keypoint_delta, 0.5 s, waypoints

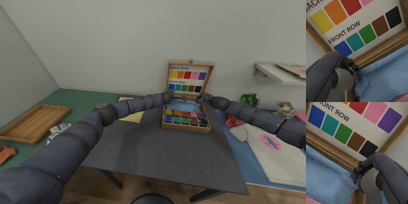R 330 505 560, -12 92 37, 9 -36 93, 0, tips 15 47 121, 23 53 125, 5 55 125, -10 44 55, -22 42 50. L 143 501 582, 22 92 31, -18 35 -92, 0, tips 18 -48 121, 19 -60 127, 3 -46 121, -10 -43 56, -22 -42 51. Base. Head 5 42. Camera 1371, 0 67 74, 100 0 0

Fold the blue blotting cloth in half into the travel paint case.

R496475486500505485500507485t501507497i498494498m500493496r500500500l500500501 L499471485495505475495508477t502477487i500523491m502506497r500500501l500500500 E500500
